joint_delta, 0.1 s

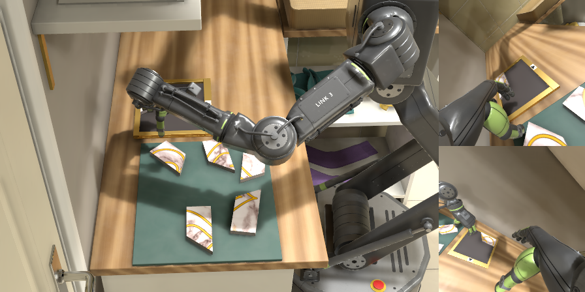R joints 122 15 -79 98 -93 100 -97, 425 19 367, 0 0 -100, 100 0 0, 96, tips 15 -12 123, 21 106 124, 4 106 125, -13 107 122, -28 104 102. L joints 58 36 -43 71 92 -86 -62, 545 204 63, 0 -4 -100, -9 99 -4, 64, tips 15 -7 124, 24 -86 125, 6 -86 126, -10 -41 66, -21 -39 60. Torso joints 381. Base. Camera 288 1382 1085, 7 -73 -68, -100 -9 -1

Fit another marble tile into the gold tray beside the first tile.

R500500500501500500500500 L554472468357533332218501t500500500i500500500m500499500r500500499l500500500 B500500500
